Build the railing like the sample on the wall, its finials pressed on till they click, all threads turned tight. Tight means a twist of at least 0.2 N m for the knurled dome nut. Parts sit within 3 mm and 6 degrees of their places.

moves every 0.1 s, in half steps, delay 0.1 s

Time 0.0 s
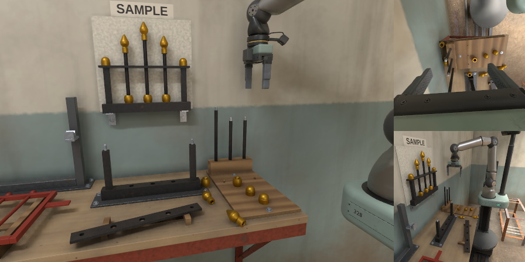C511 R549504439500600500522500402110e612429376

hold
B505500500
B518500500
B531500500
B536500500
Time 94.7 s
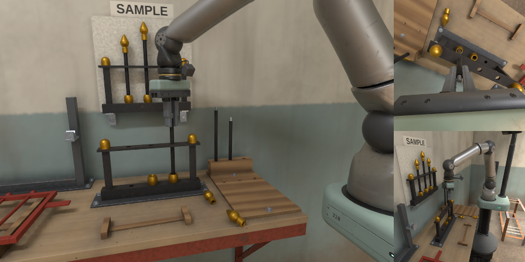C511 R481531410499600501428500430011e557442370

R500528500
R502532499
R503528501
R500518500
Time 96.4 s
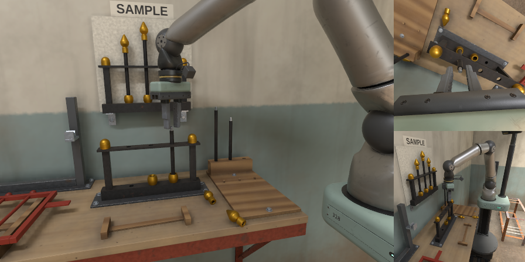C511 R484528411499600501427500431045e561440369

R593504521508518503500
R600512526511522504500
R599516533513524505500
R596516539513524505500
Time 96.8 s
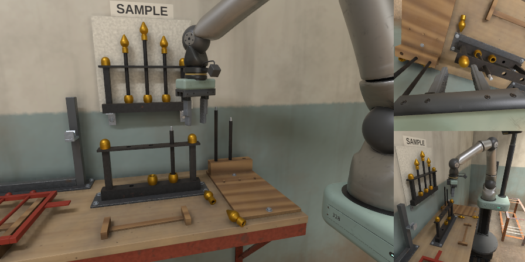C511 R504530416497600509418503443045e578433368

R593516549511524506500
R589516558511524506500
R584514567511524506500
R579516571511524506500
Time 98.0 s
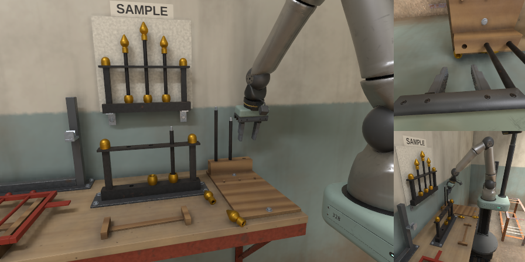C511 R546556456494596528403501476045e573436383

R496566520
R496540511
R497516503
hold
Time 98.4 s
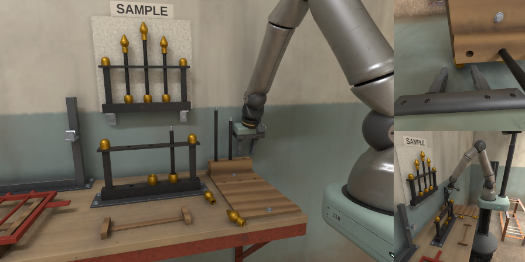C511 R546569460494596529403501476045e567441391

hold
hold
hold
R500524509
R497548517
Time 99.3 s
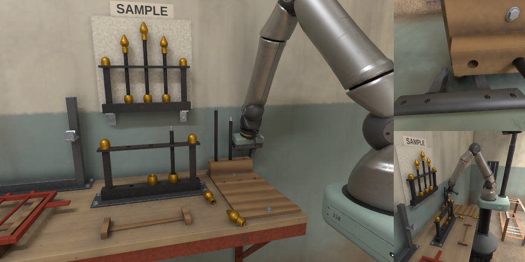C511 R545578463494595529403501477045e563446400

R497506503498500501460
R499504503497500499460
R499502503497500499471
hold
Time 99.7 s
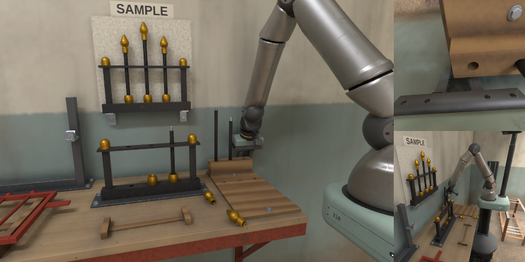C511 R545579463493595530403500477029e563446400

R499496503
R499486503
R505466502
R517446499
R528438494
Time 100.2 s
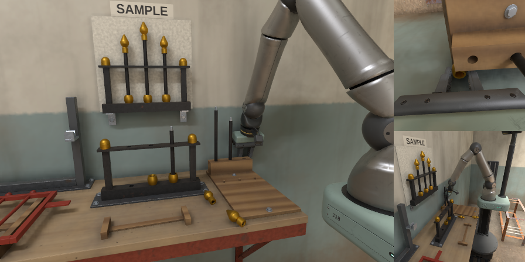C511 R546572463493595529403500477029e566442396

R538442487
R544450480
R547456474
R528466461500498500500
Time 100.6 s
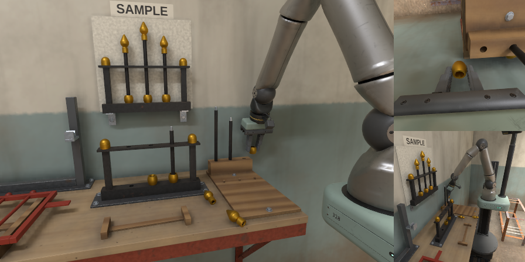C511 R556561458493595529403500477029e577435386

R495478441500496500500
R464490426499494498500
R442500419497490499500
R433504417497488499500
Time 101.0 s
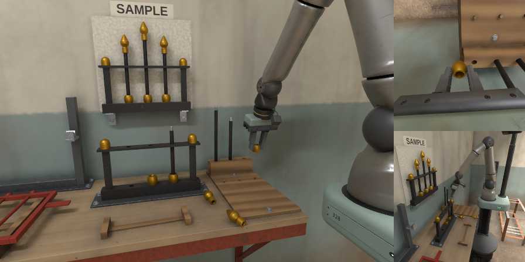C511 R549558443492596528404500472029e581432376

R429506418500486500500
R427506419500486500500
R425506420498486501500
R424506421498486501500
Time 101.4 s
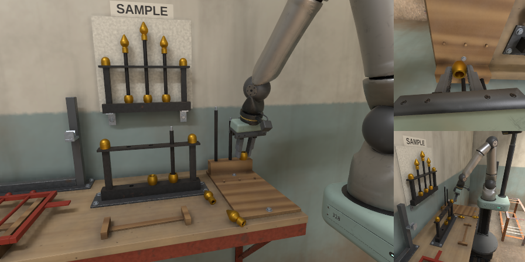C511 R533559425490596527407501462029e578433368

R423508424498484501500
R420508427500484500500
R418508432500484500500
R412508435498484501500
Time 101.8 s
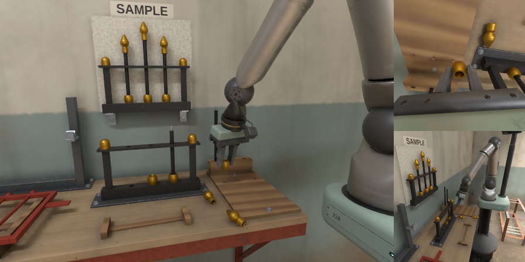C511 R515561409487596525413501451029e570435361

R410508440499484503500
R409508443501484502500
R407508446500486500500
R404508450500486500500
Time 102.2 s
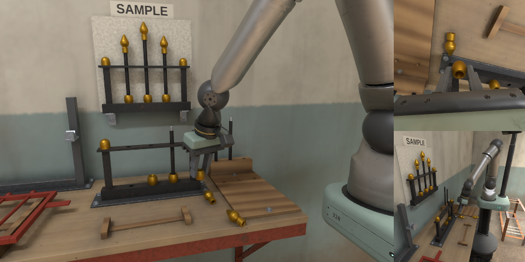C511 R495563396484596524419501442029e560441356

R403512452501486502500
R408518454501488502500
R414530458501488502500
R437540470499490503500
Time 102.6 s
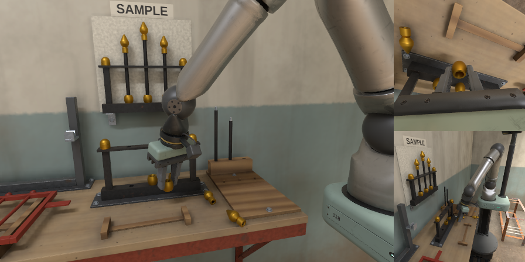C511 R474568386481596523425501434029e547449351

R468548484498494501500
R491538495500496500500
hold
R502502499
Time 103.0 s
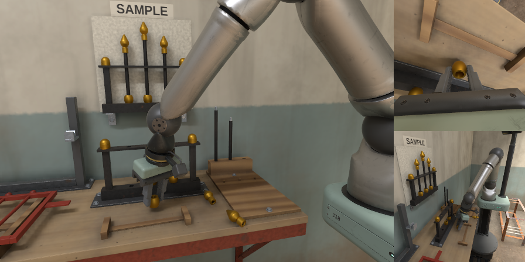C511 R470575384480596522427501431029e541454351

hold
hold
R500512500
R500524500
R498520501
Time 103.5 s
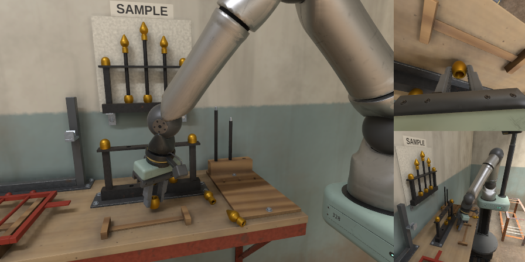C511 R470577384480596522427500431029e540456351

R501510502500500500513
hold
hold
R500500500
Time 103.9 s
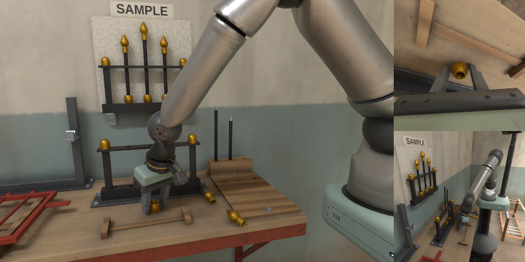C511 R470579384480596522427501431042e539456351

hold
hold
R506474493
R510448489503502501503
R516436486512514503500
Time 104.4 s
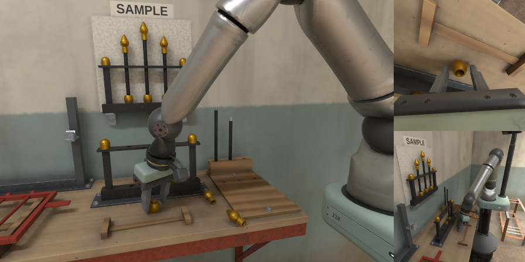C511 R471574383480595522427501432043e543453349

R514440483523530507500
R510458464532540512500e533524372
R505482454538542515500
R499510461537540518500
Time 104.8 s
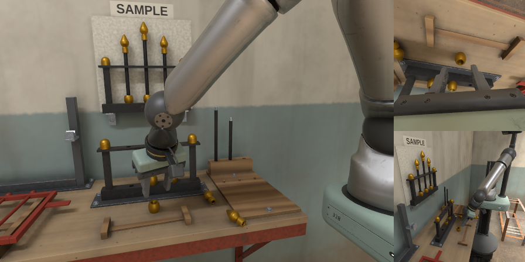C511 R473565376482586547411507455045e550458324

R494528478534536522500
R493532508528528518500
R493528523521518512500
R497516521510510508500
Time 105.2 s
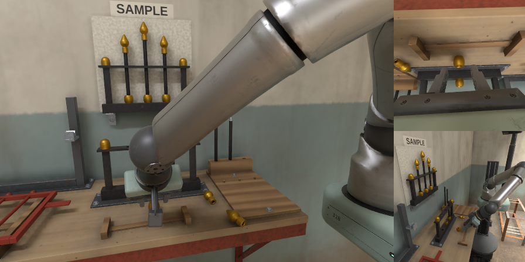C511 R472571376485572568403502476045e549478303

hold
hold
hold
R496520515
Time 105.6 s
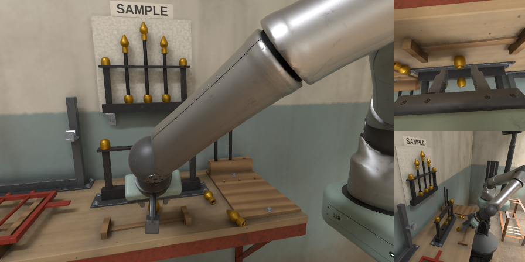C511 R472571377484571569403500477045e548479302

R493536532
R491536533
R493526523500500500500
R496516515
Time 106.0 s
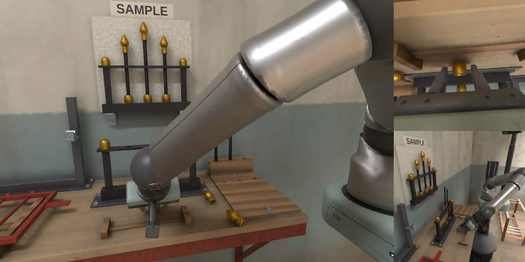C511 R470578383484571569403501477045e543484305

R499508507
hold
hold
R500500500500500500460
R500500500500500500460
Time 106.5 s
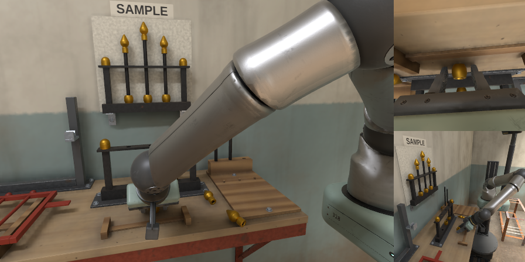C511 R470579384484571569403501477045e542485305

R500500500500500500464
hold
R500498500
R501488502
R499474503
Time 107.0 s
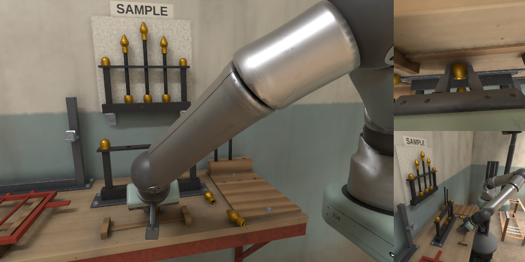C511 R470579384484571569403501477029e542484305

R491450509500494500500
R478432519499486498500
R457444540499480498500
R437466560500478500500
